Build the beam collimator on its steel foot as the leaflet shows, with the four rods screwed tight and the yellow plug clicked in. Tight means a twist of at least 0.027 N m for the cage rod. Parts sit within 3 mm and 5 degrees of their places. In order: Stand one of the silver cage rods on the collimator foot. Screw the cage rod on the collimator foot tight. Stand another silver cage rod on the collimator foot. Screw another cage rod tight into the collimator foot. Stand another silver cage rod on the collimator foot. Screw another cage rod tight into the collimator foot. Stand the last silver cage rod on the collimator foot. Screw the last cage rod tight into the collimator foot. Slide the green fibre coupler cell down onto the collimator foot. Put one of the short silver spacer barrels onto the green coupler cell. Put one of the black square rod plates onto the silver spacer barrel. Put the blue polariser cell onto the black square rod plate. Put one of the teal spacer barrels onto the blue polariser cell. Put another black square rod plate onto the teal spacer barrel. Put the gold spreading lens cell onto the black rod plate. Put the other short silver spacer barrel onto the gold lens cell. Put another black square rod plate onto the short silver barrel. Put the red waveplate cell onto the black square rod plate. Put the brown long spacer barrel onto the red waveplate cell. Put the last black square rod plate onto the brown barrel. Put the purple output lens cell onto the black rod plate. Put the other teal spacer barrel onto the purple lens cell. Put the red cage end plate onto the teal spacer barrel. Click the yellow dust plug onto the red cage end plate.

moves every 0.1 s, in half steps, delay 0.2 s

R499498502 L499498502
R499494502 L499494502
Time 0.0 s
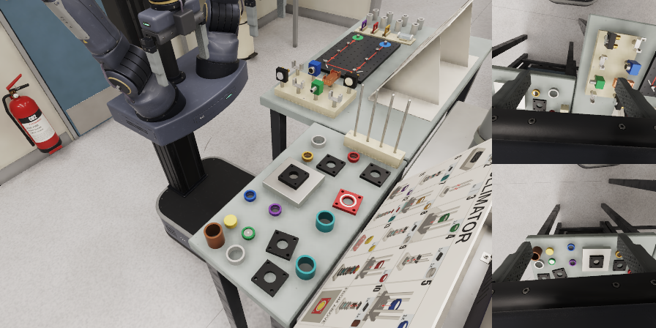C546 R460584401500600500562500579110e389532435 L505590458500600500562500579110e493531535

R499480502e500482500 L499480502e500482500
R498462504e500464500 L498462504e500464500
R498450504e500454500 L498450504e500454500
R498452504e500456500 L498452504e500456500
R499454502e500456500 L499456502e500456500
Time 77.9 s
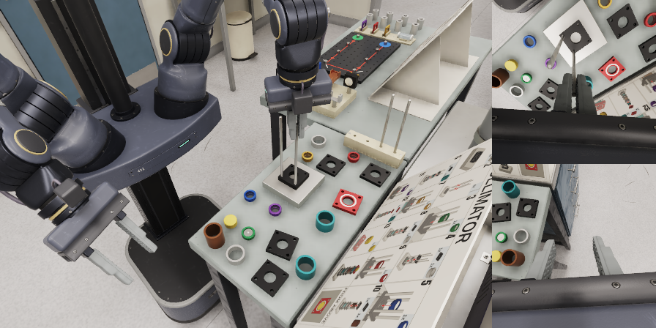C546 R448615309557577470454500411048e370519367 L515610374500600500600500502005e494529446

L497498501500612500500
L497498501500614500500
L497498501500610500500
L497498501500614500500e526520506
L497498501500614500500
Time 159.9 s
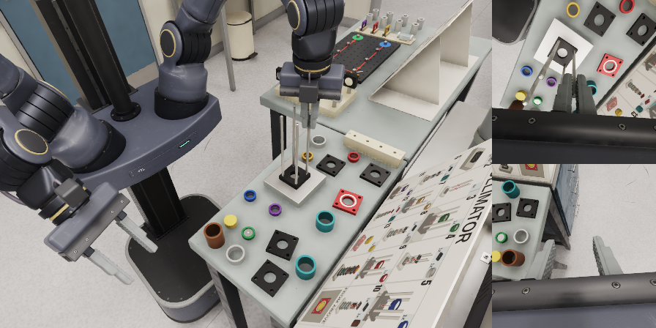C546 R448615309557577470454500411048e369519367 L522611381500600500596500473005e497530452

L491498501500614500500
L491498501499616502500
L493500501501616503500
L491500501501612503514
L491498501499602502506
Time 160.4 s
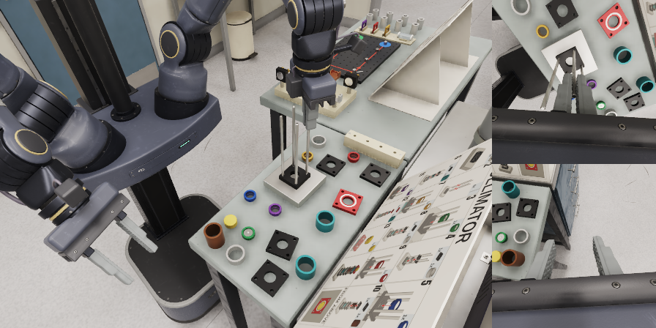C546 R448615309557577470454500411048e369519367 L522611381501600500513500401005e501533455

L491498501499586502500
L493498501500552500500
hold
L497498501500504500500
hold
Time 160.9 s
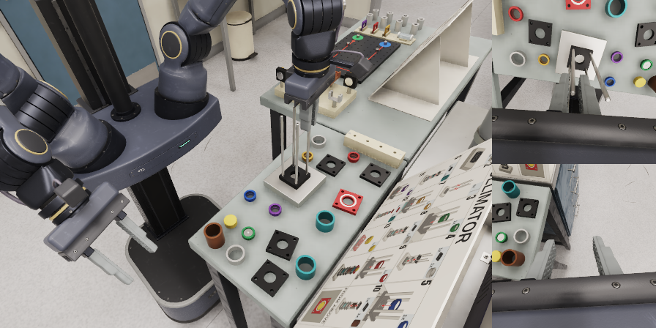C546 R448615309557577470454500411048e369519367 L521611381500600500438500422011e505536456

hold
hold
L499498502500454500500e499500497
L499498502500408500500
L499498502500388500500
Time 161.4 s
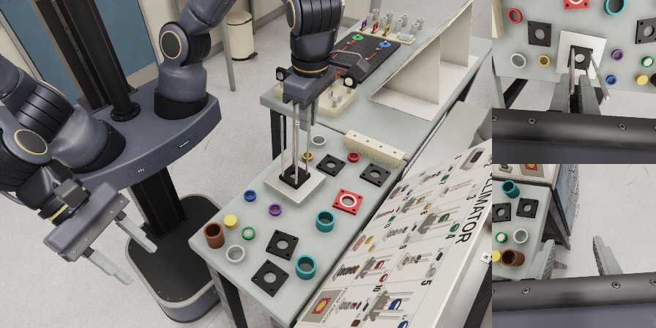C546 R448615309557577470454500411048e370519367 L521611381500600500439500421011e505536456

L497498501500384500500
L497500501500388500500
L499500502500386500500
L499498502500388500500
L499498502500390500500
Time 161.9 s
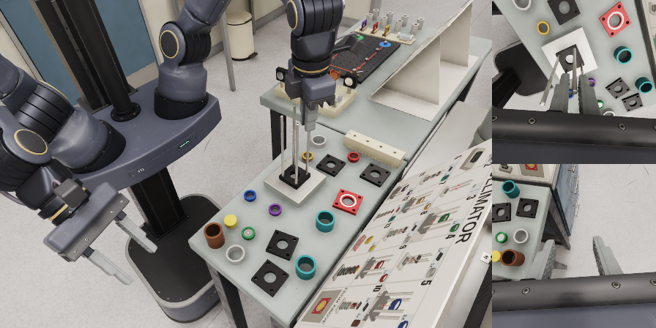C546 R448615309557577470454500411048e370519367 L521611381500600500538500407011e501533454

L499498502501388498500
L499498502501386498500
L497498503500386500500
L498498504500388500500
L497498501500388500500
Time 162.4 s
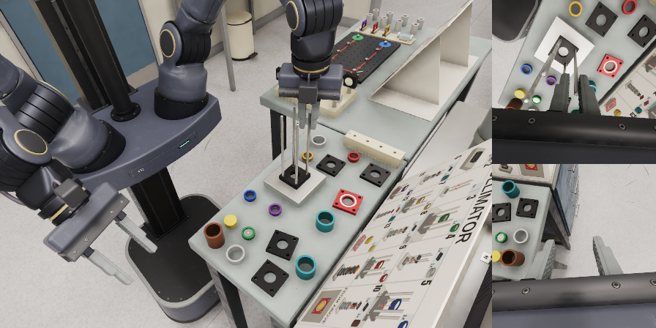C546 R448615309557577470454500411048e370519367 L521611381500600500599500486011e496529452

L497498501500388500500e493496491
L499500502500388500500
L499500502500388500500
L497498501500390500500
L497498501500386500500
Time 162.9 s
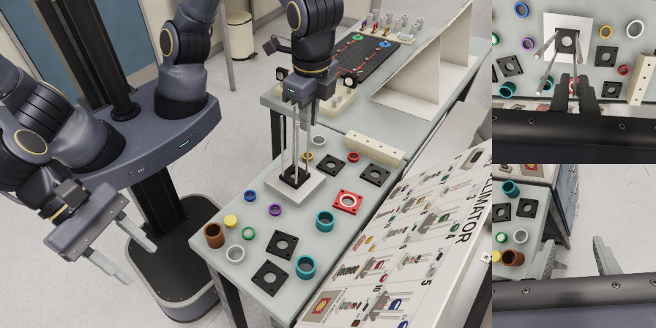C546 R448615309557577470454500411048e370519367 L521611381500600500562500579011e492527450

L499498502500388500500
L499498502500386500500
L499500502501388498500
L499500502501386498500
L497498501500386500500
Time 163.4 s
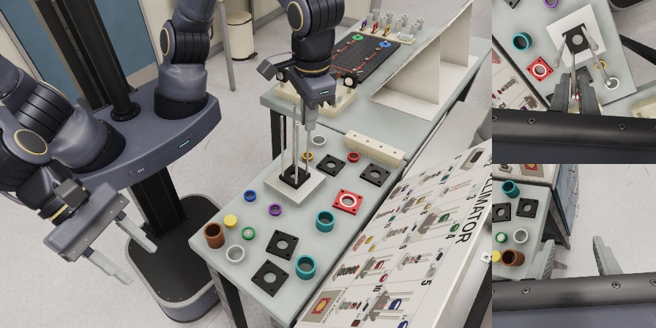C546 R448615309557577470454500411048e370519367 L521610381500600500463500593011e488525447

L499498502498390499489
L498498504499402497500
L498498504500416500500
L499498502500452500500
L495500502500482500500
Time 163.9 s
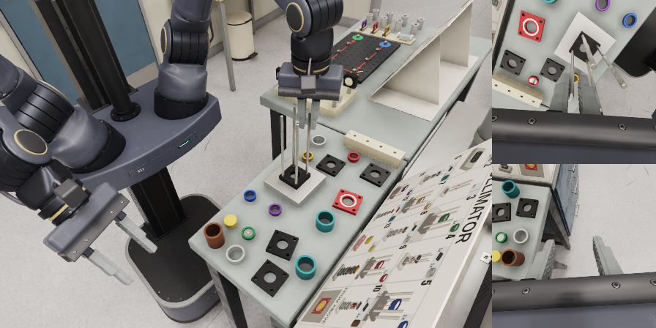C546 R448615309557577470454500411048e370519367 L521611381500600500402500521012e483523444

L495500502500498500500
hold
hold
hold
L494500504500548500500
L492500503500594500500
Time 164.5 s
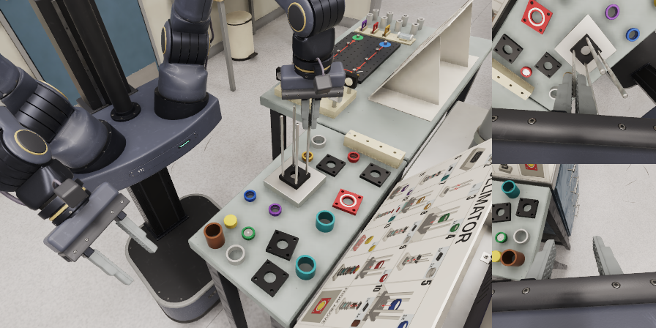C546 R448615309557577470454500411048e369519367 L522611381500600500400500506005e482523443

L494500504501614503500
L495500502501616503500
L495500502500614500500
L495498502499616502500e524510515
L495498502501616503500
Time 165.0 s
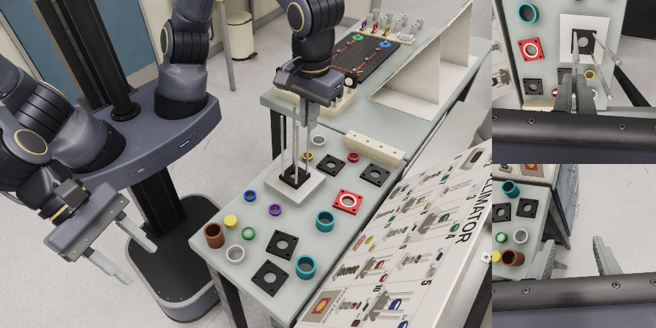C546 R448615309557577470454500411048e369519367 L522611381500600500439500579005e485524445

L495498502500616500500
L495498502500616500500
L496498500500618500500
L496498500500616500500
L496498500500616500500
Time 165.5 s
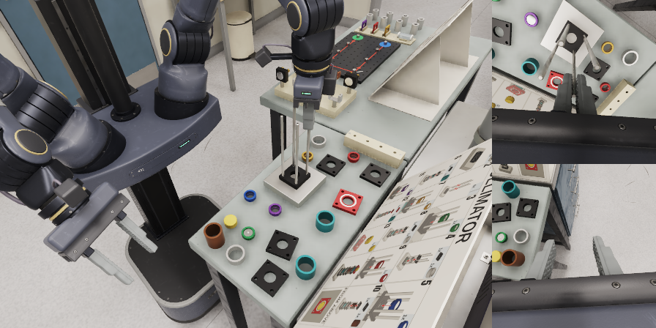C546 R448615309557577470454500411048e369519367 L522611381500600500537500593005e490526449

L494498500500616500500
L494498500500614500500
L494498500501616503500
L494498500501614503500
L494498500500618500500
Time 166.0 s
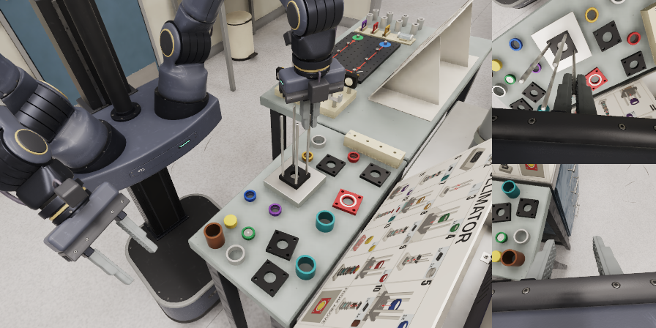C546 R448615309557577470454500411048e369519367 L522611381501600500597499524005e494528451

L494498500500616500500e524514510
L494498500499616502500
L493500501499618502500
L491498501499618502500
L491498501499616502500
